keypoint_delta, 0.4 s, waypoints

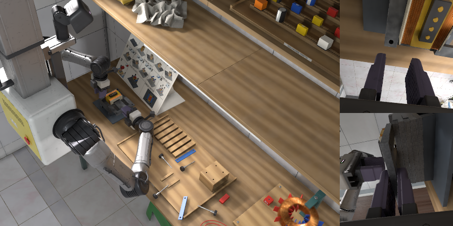R -174 1470 1330, -64 3 77, 2 100 -2, 8. L -302 1419 1397, -9 99 -7, 64 0 -77, 30. Base. Camera 1544, 3 74 67, 100 -3 0

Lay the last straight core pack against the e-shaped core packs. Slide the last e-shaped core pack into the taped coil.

R501500500499506500499490500 L549486503500489425427489514 B500500500
